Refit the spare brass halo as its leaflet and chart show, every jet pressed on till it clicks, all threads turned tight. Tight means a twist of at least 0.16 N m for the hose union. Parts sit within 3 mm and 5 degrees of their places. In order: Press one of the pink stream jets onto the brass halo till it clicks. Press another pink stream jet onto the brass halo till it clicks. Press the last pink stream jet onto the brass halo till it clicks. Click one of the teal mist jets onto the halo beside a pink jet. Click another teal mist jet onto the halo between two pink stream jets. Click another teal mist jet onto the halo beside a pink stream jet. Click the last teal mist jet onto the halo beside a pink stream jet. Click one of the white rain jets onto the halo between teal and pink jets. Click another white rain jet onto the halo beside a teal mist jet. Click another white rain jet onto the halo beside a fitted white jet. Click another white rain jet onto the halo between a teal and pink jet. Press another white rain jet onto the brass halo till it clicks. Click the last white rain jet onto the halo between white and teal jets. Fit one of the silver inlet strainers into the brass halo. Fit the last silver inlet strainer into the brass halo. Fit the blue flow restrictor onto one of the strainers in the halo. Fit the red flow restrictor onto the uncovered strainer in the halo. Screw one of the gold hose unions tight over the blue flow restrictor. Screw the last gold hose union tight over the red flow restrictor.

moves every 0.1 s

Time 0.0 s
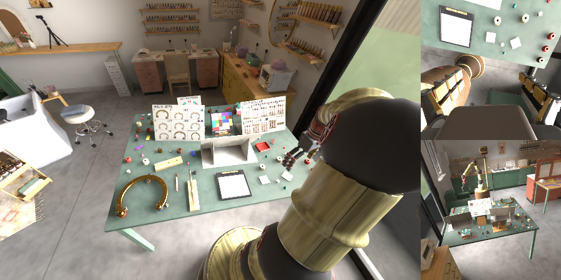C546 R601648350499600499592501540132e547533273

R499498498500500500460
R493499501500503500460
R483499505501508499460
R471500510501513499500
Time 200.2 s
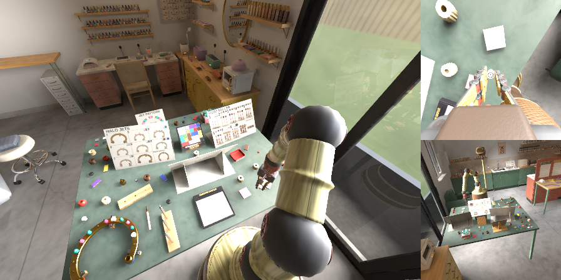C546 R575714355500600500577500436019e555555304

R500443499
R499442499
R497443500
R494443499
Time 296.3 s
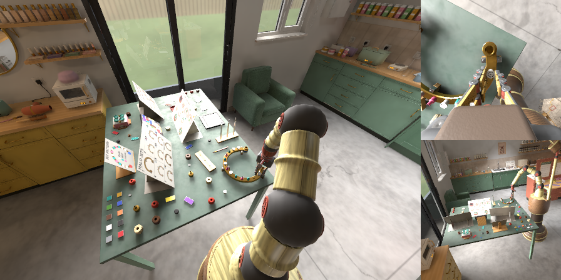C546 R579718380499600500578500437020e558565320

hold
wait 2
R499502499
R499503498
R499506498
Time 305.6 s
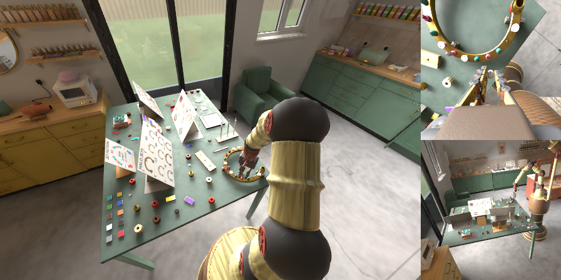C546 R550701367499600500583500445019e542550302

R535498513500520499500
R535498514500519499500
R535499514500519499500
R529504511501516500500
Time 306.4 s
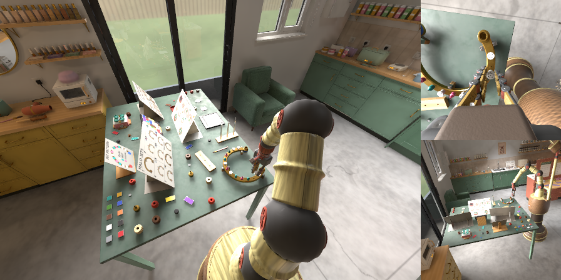C546 R570708375500600499555499416019e552557312

R499507498
R499503498
hold
hold
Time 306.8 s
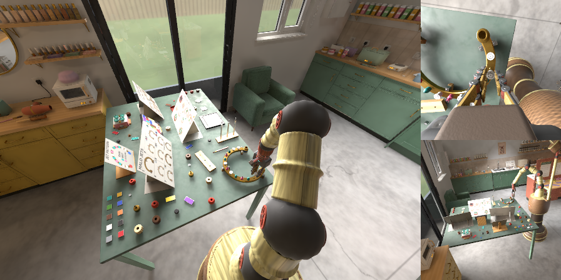C546 R570711375500600500555500416019e553558313

hold
hold
hold
hold
R499498499
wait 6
R499507498
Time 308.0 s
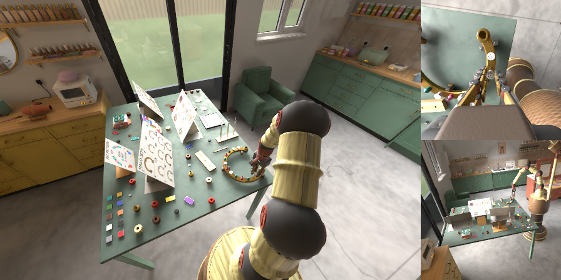C546 R570711375500600500555500416019e553558313

R499515498
R499518498
R500513499501500500500
R499509498
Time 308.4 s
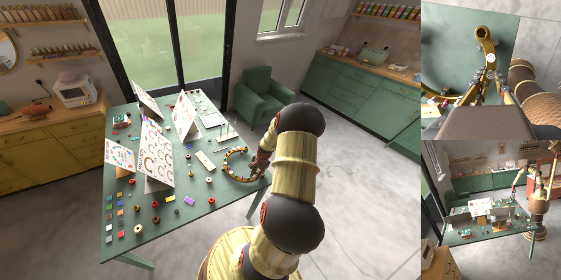C546 R570718375500600500555500416019e554562317

R499506498
hold
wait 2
R499502498
R500504498
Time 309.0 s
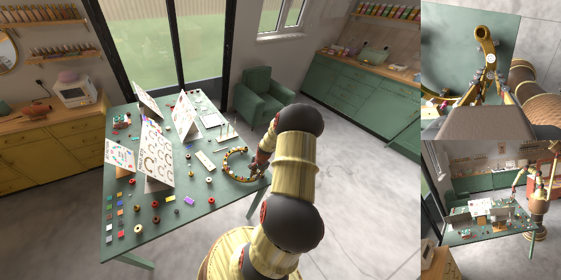C546 R570719375500600500555500416019e554563318

R499506498
R499508498
R499511498
R499513498
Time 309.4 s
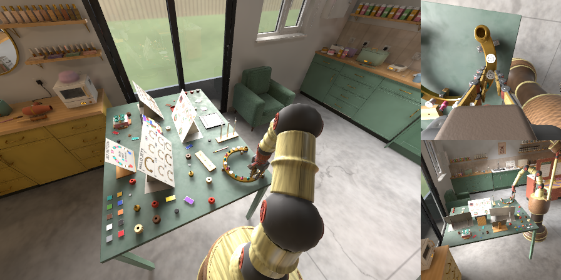C546 R570720376500600500555500416019e554564320

R499514498
R499514498
R499512498
R499510498
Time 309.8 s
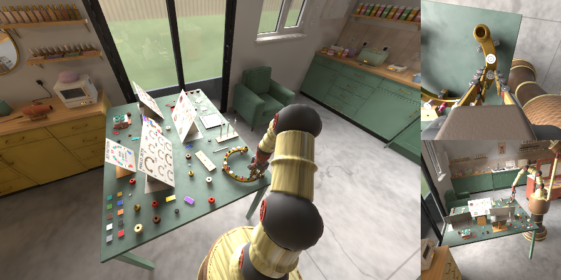C546 R570721377500600500555500416019e555565321

R499506498
R499502498
R499498498
R500495498
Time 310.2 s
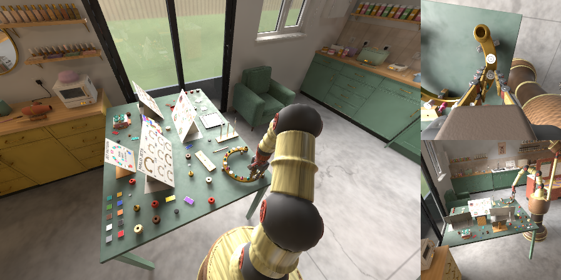C546 R570721375500600500555500416019e554564319

hold
hold
R500495498500500500513
hold
hold
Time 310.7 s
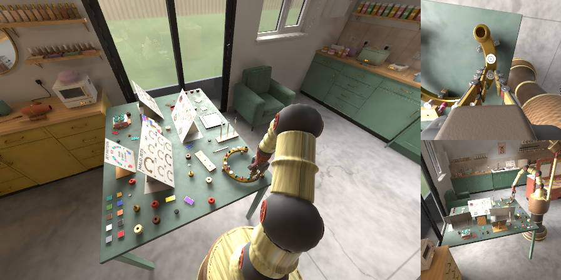C546 R570721375500600500555500416020e554564318

hold
hold
R499499500
R499492500
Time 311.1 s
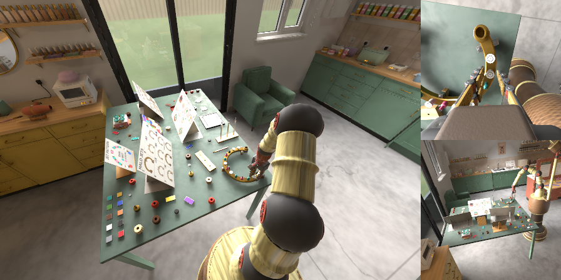C546 R570720375500600500555500416032e554564318

R499480499
R500465498
R500453498
R500446498500500500495
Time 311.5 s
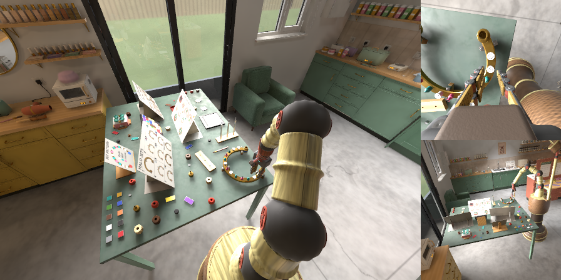C546 R570707375500600500555500416032e552556311

R499443499
R499443499
R500442500
R498442499
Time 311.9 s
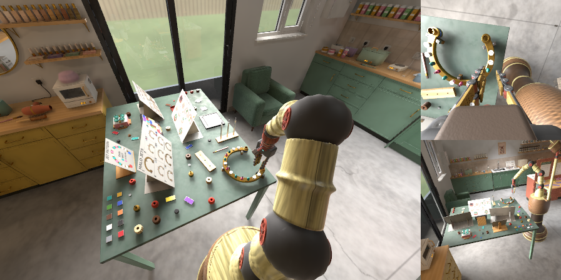C546 R570684375500600501555501416027e548546298

R494442498499499500500
R486444497499498500500
R477447496500497500500
R467454495500496500500
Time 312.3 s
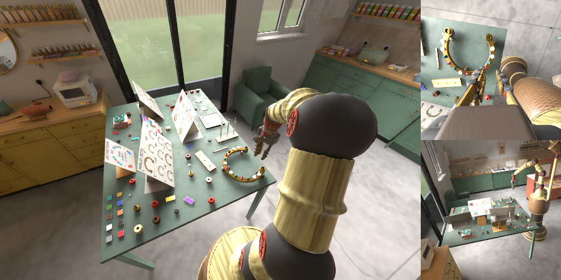C546 R565661375500600501557500418027e543539286

R458463494499494501500
R450473493499493501500
R446483493499493501500
R443490492500493500500
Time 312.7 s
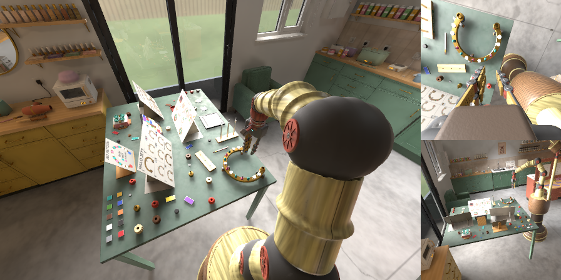C546 R549650373500600500563500423027e537535278

R443496492500492501500
R442499492500492501500
R443499492499492501500
R443499493500492501500
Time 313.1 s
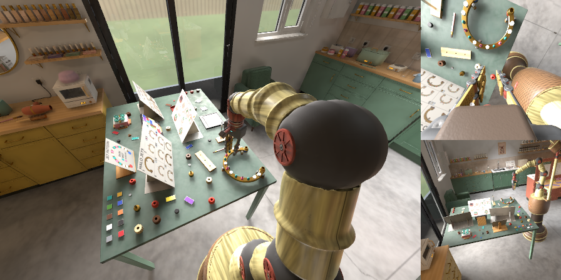C546 R522648370501600500572499431027e533535275

R443499493500492501500
R443499492500492502500
R443499492500492502500
R443499492500492501500
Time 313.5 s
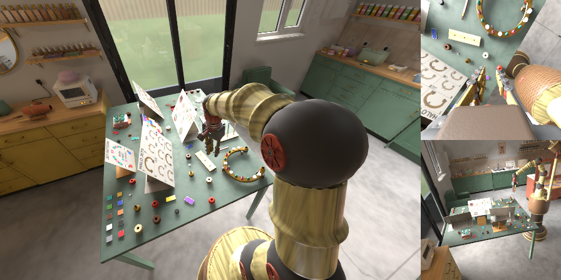C546 R502648367501600500579500439027e529535276

R443500492499492501500
R443500493499492501500
R444500493500492501500
R444499493500492502500
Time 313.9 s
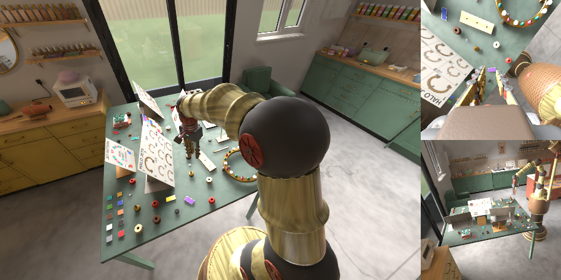C546 R475648364501600500586499449027e522537280

R444499492500492502500
R444499492500492501500
R444499493500492501500
R443499493500492501500
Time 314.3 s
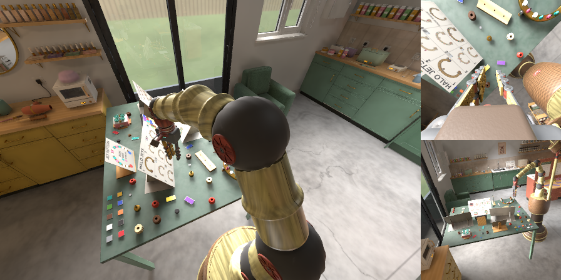C546 R454648362501600500591499458027e512539285

R444499493500492502500
R444499492500492502500
R445499493500492501500
R444499493500492501500
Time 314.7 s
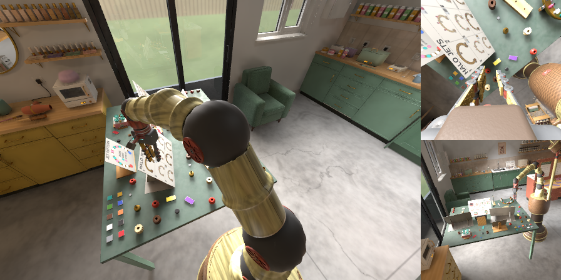C546 R428648359501600500596499470027e500544290

R444499493500492501500
R445499492500492501500
R446500492500492501500
R446503492500492501500
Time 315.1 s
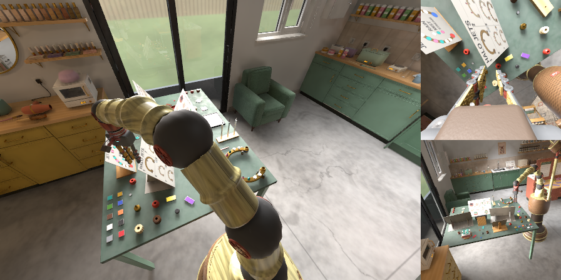C546 R404648356501600500598499482027e486552294

R446508493500493501500
R449516494500493501500
R454526494500493502500
R462536494500494502500
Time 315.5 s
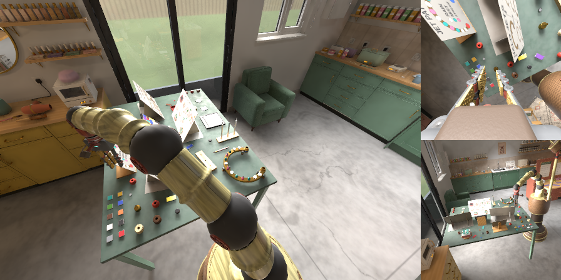C546 R383655353501600500600499492027e470564298

R472544496500496501500
R482550497500497501500
R491554498
R497555499
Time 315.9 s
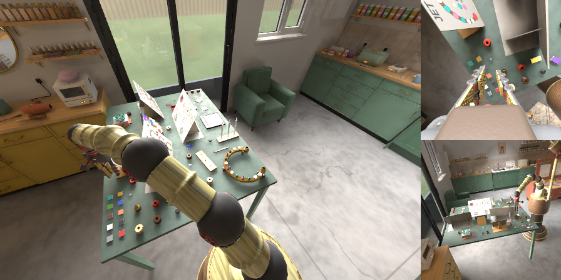C546 R373676352501600500600499497027e461576301

R501555499
R502556499
R502556499
R502552500
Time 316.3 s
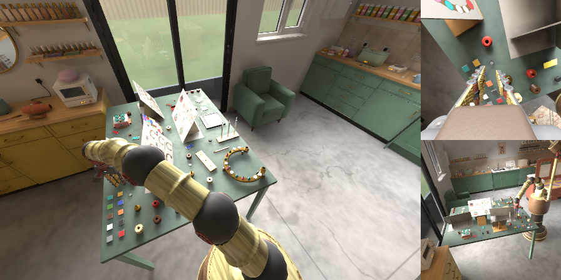C546 R373700352501600500600499497027e456587303

R502545500
R502534500
R503523499
R502512499
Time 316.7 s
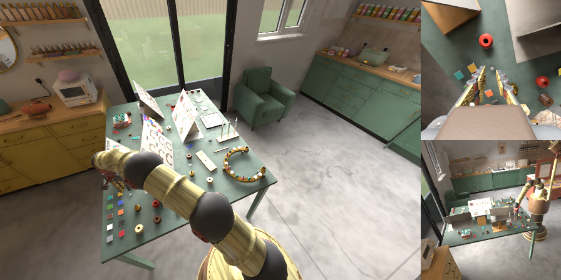C546 R373716352500600500600500497027e453595305

R502507499
R501503500
hold
hold
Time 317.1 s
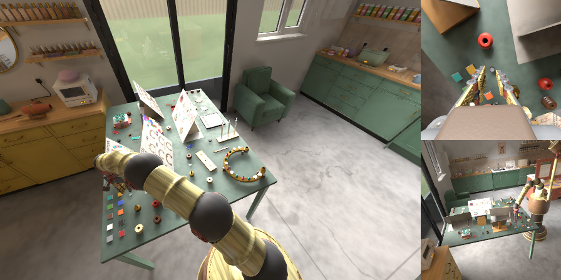C546 R373719352500600500600500497027e452596306

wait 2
R502498499
hold
R503498499
R504498499
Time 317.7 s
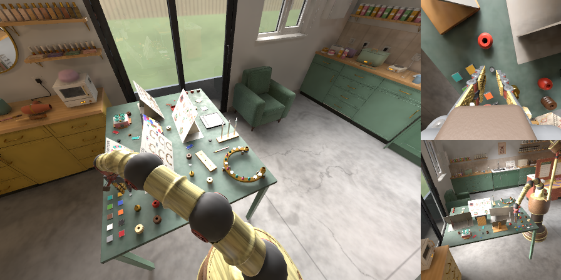C546 R373719352500600500600500497027e453596305

hold
hold
hold
R503506497
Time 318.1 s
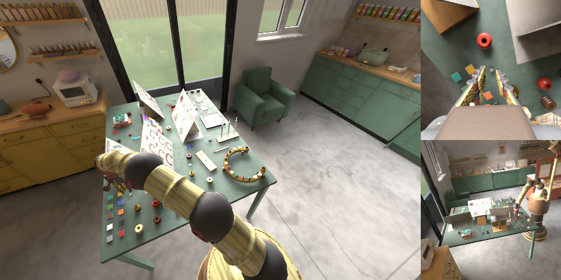C546 R373719352500600500600500497027e453596305

R504514495
R504518495
R502515497
R501514499
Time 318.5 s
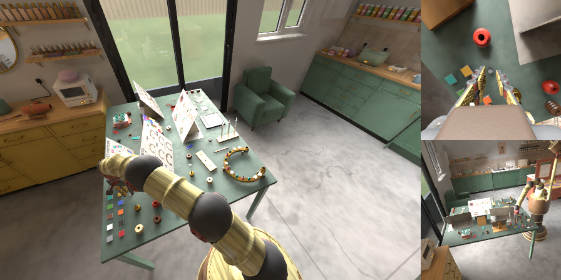C546 R374726351500600500600500497027e452599306

R501513499
R502509499
R501504500
hold
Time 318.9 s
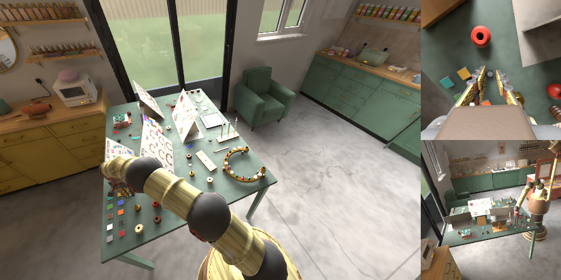C546 R374731351500600500600500497027e451602306

hold
R502498499
hold
R502498499500500500485
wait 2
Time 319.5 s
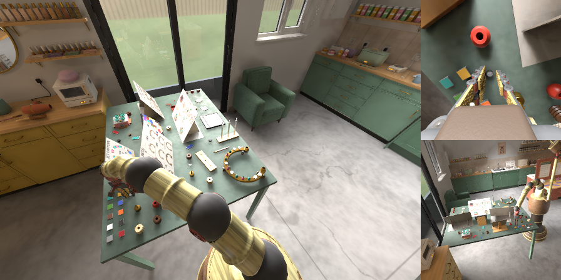C546 R374731351500600500600500497027e451602306

hold
hold
hold
hold
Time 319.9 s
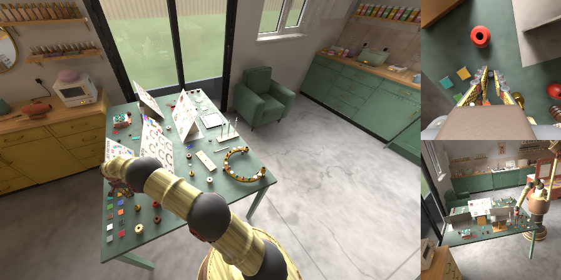C546 R374731351500600500600500497016e451602306

hold
R501496499
R501486499
R501473500
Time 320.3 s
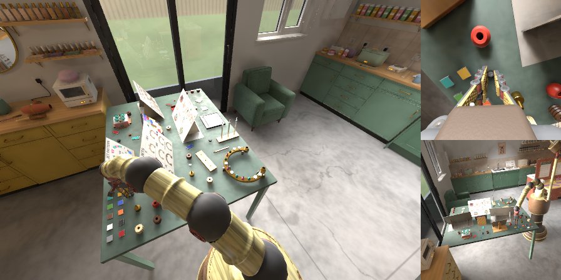C546 R374729350500600500600500497015e451601306

R501459500
R502452499
R502446499
R502443499
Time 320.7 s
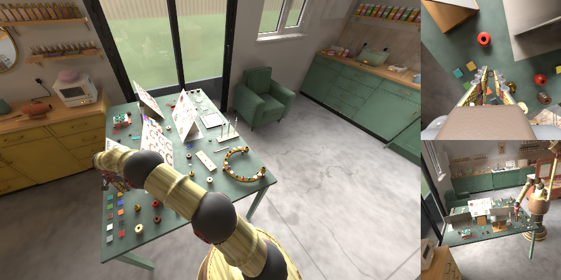C546 R374711350500600500600500497015e455590304

R501441500
R501440500
R502441500
R503441500
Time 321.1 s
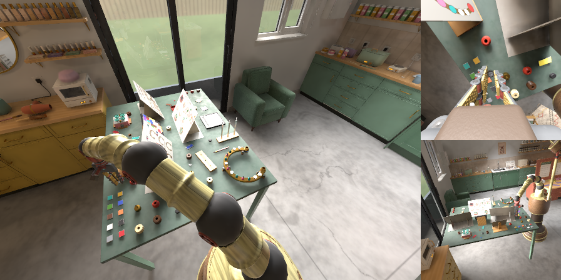C546 R374687351500600500600500497015e460578301

R508441502500501500500
R513443505500502500500
R522446509500504500500
R530452513500505500500
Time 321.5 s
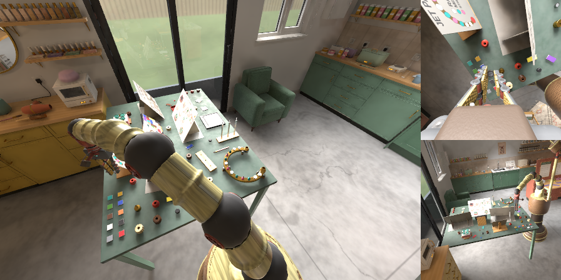C546 R378666352499600500600501495015e468568299

R538459517500506500500
R544467519499507499500
R549478521499508499500
R551486523500509499500
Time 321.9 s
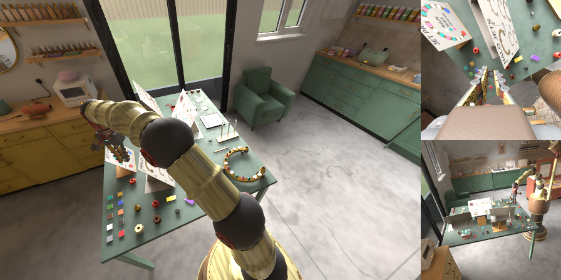C546 R396650361499600500599501484015e479558299

R553493523500509499500
R554496523500509499500
R554498523500509499500
R553498523501509500500
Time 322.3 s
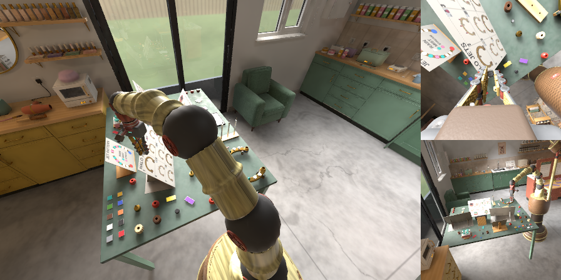C546 R417648370499600499596500471015e491551299

R553499523501509500500
R554498523500509499500
R554498523500509499500
R554499523500509499500
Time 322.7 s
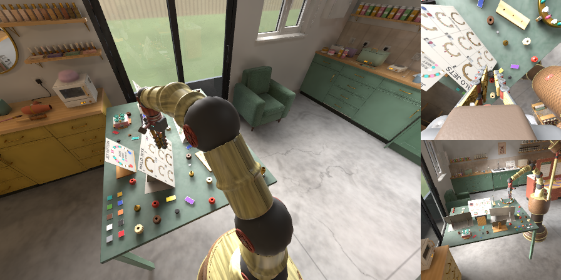C546 R436648379499600500592501460015e502548301

R554499523500509499500
R553498523501509499500
R553498523501509499500
R553498523500508499500
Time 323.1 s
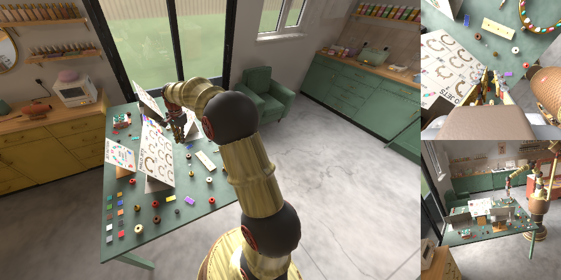C546 R461649390500600500585500447015e510546302

R553498524500508500500
R553498524501509500500
R554498523501509499500
R554498523500509499500
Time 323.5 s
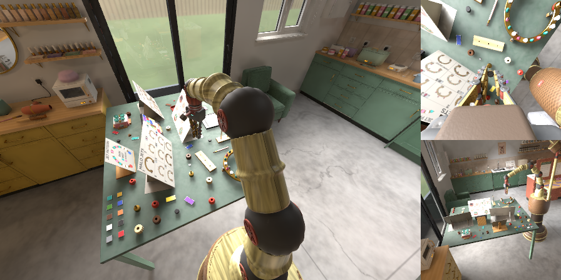C546 R483649400499600500578500437015e518546306

R553498523500509499500
R553499523500509499500
R553499523501509499500
R553499523501509500500
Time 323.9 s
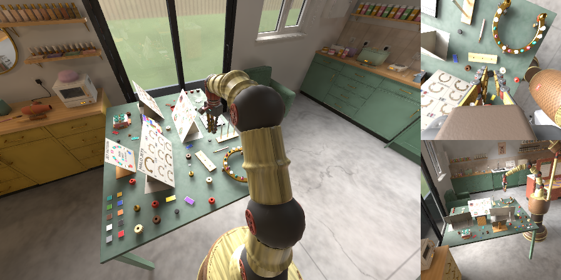C546 R505649410500600499568500427015e525548311

R553499522501509500500
R553499522500509499500
R552498523500509499500
R551498523500509499500
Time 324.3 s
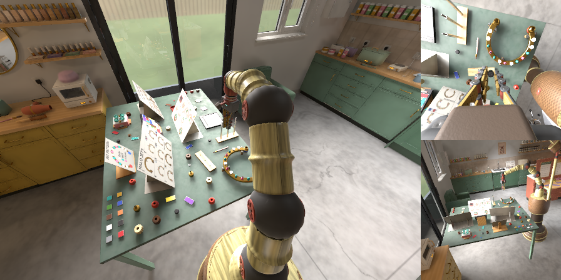C546 R527649420499600499558500419015e533552318

R551499522501509499500
R552499522501509499500
R551502522501509500500
R550509521501508500500
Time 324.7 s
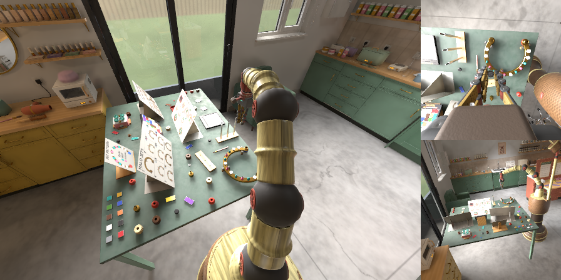C546 R549649430499600499547500412015e542558327

R545521519501508499500
R539531516500507499500
R528542512500505499500
R518549508501503499500
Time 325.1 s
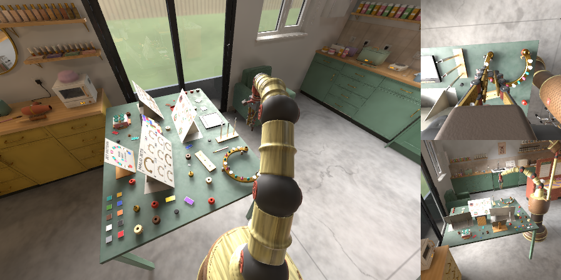C546 R564660437499600499538499408015e549569336

R508554502
R502555499
R499555498
R498555498
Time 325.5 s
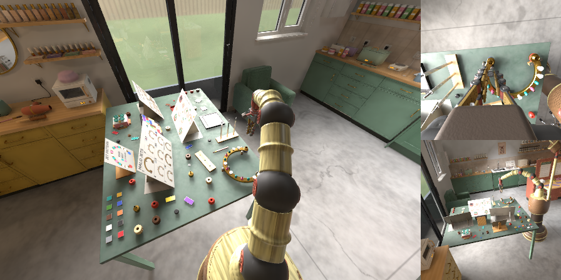C546 R568683438500600499537499407015e551578342

R498550498
R498541498
R498528498
R499518498
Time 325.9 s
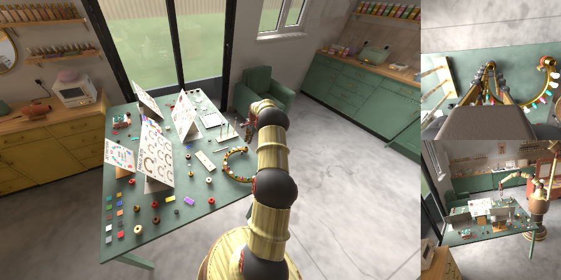C546 R568704438500600499537500407015e552586345

R499510498
R499506498
hold
hold
